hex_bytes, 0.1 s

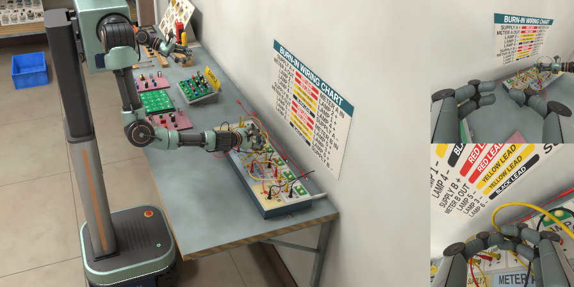R 191 1058 1500, 71 36 60, 28 64 -72, 0, tips 0 -6 129, 12 6 130, -12 -1 128. L -116 874 1861, 91 33 -25, -27 0 -96, 18, tips 0 18 130, 12 -17 130, -12 -17 130. Base. Camera 1197, 0 59 81, 100 0 0

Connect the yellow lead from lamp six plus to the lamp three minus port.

7BD82C82D800800800FFF8007F280D80080D80B800800800800800800800800800DA5800800800800800800800800800800800800
